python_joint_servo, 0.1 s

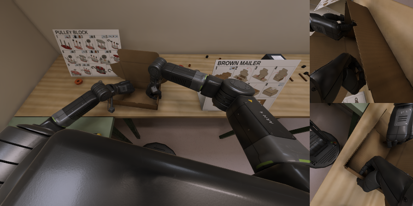R joints 71 -1 -87 73 73 -82 -21, 404 81 55, 5 -51 -86, -9 86 -51, 1, tips 15 36 122, 16 59 122, 7 45 63, -10 43 56, -22 42 51. L joints -4 51 -15 119 37 -42 -44, 434 292 41, 60 30 -74, -42 91 2, 0, tips 18 -37 106, 19 -50 108, 6 -45 63, -10 -43 56, -21 -42 51. Torso joints 369. Base. Head 14 59. Camera 57 18 595, 49 12 -86, 24 -97 0
right.servo_j([1.241, -0.021, -1.519, 1.282, 1.281, -1.426, -0.374])
right.gripper.move(0.001)
right.move_thumb(0.015, 0.036, 0.122)
right.move_index(0.016, 0.059, 0.122)
right.move_middle(0.007, 0.045, 0.063)
right.move_ring(-0.010, 0.043, 0.056)
right.move_little(-0.022, 0.042, 0.051)
left.servo_j([-0.062, 0.898, -0.262, 2.075, 0.649, -0.730, -0.774])
left.gripper.move(0.000)
left.move_thumb(0.018, -0.037, 0.106)
left.move_index(0.019, -0.050, 0.108)
left.move_middle(0.006, -0.045, 0.063)
left.move_ring(-0.010, -0.043, 0.056)
left.move_little(-0.021, -0.042, 0.051)
torso.move(0.369)
base.move(0.000, 0.000, 0.000)
head.move(0.238, 1.038)

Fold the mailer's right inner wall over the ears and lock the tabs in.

right.servo_j([1.178, 0.113, -1.434, 1.402, 1.306, -1.296, -0.430])
right.gripper.move(0.000)
right.move_thumb(0.018, 0.045, 0.119)
right.move_index(0.018, 0.051, 0.120)
right.move_middle(0.007, 0.046, 0.062)
left.servo_j([-0.061, 0.891, -0.272, 2.062, 0.645, -0.728, -0.780])
left.move_thumb(0.022, -0.060, 0.089)
left.move_index(0.024, -0.029, 0.090)
left.move_ring(-0.010, -0.042, 0.056)
head.move(0.238, 1.036)
